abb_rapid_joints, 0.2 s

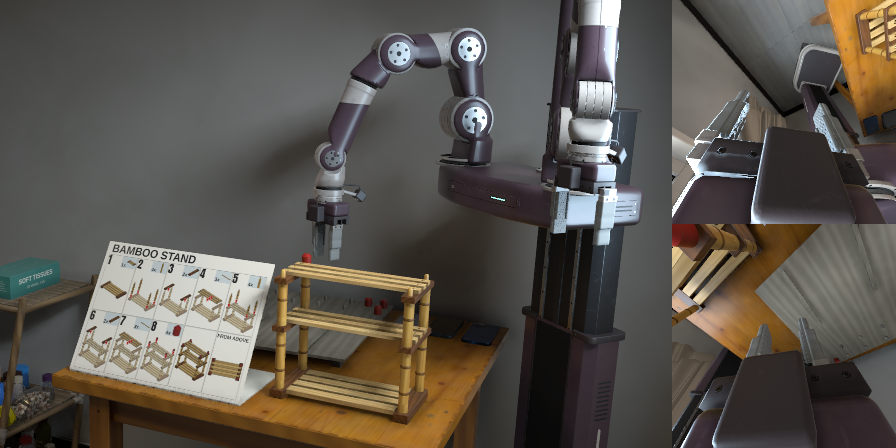R joints 14 8 75 74 3 22 -34, 372 -264 258, 1 2 -100, 29 -96 -1, 41. L joints 51 5 6 148 0 22 -51, 193 354 426, 1 1 -100, 1 -100 -1, 94. Torso joints 936. Base. Camera 1201 1410 695, -44 -87 -19, -89 44 5
T_ROB_R: MoveAbsJ [14.4,8.4,75.5,73.7,2.7,22.3,-33.7], vmax, fine, tool0;
T_ROB_R: g_MoveTo 40.7;
T_ROB_L: MoveAbsJ [51.2,4.8,5.5,147.6,0.2,21.6,-51.0], vmax, fine, tool0;
T_ROB_L: g_MoveTo 94.0;
Set_torso [936.0];
Set_base [0.0,0.0,0.0];

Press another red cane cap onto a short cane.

T_ROB_R: MoveAbsJ [21.7,8.7,78.5,75.5,1.6,16.9,-30.6], vmax, fine, tool0;
T_ROB_L: MoveAbsJ [51.2,4.7,5.5,147.7,0.2,21.5,-50.9], vmax, fine, tool0;
Set_base [-0.2,0.1,0.0];
